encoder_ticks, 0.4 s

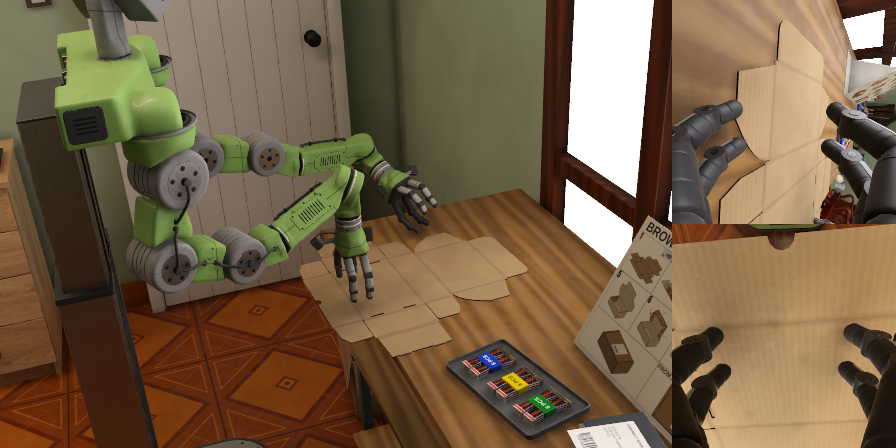R joints -26 -16 73 48 48 -132 -16, 460 -14 814, 0 0 -100, 0 100 0, 100, tips 18 -58 146, 18 58 146, -18 58 146, -18 -58 146. L joints 18 33 29 19 87 -91 104, 711 176 845, 41 -75 -52, 8 -54 84, 69, tips 18 43 147, 18 -42 146, -18 -43 147, -18 43 147. Torso joints 662. Base. Camera 39 -1624 1842, 21 86 -46, 96 -28 -8
1752,1867,2877,2590,2592,550,1865,100,18,-58,146,18,58,146,-18,58,146,-18,-58,146,2247,2420,2382,2266,3036,1016,3229,69,18,43,147,18,-42,146,-18,-43,147,-18,43,147,662,0,0,2048

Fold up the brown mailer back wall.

1768,1870,2828,2619,2557,599,1781,100,18,-58,146,18,58,146,-18,58,146,-18,-58,146,2247,2420,2381,2266,3036,1016,3229,70,18,43,147,18,-43,147,-18,-43,147,-18,43,147,662,0,0,2048
